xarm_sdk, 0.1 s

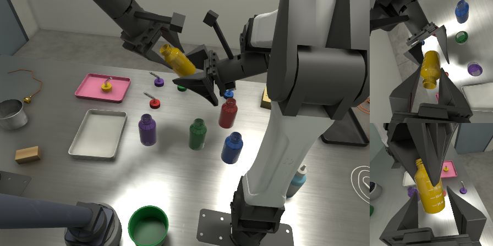R 347 -99 178, -4 88 -46, 99 10 11, 70. L 337 -90 218, 33 -47 -82, -72 44 -54, 44. Camera -131 -181 527, 66 8 -74, 17 -98 4
right.set_servo_cartesian([347.1, -99.4, 178.0, 167.0, -61.5, 107.2])
right.set_gripper_position(788)
left.set_servo_cartesian([337.2, -89.6, 218.0, -146.3, -11.0, -128.6])
left.set_gripper_position(493)

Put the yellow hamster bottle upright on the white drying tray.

right.set_servo_cartesian([345.1, -116.1, 188.8, 165.6, -61.1, 108.9])
left.set_servo_cartesian([337.2, -89.6, 218.1, -146.3, -11.1, -128.6])
left.set_gripper_position(444)
